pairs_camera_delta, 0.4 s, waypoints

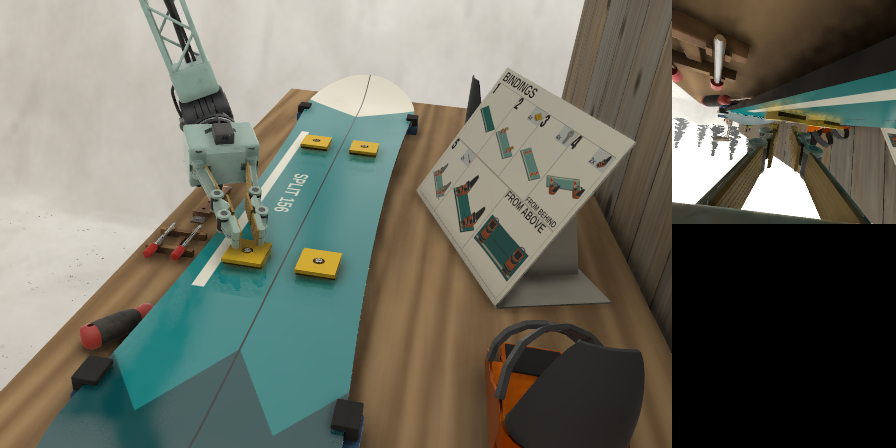R -137 8 934, 32 65 -69, 94 -10 33, 22. Base. Camera 483, 7 -89 -46

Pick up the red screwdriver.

position x=-3 y=-38 z=-6 | base forward=+0 left=+0 turn_left=+0.0
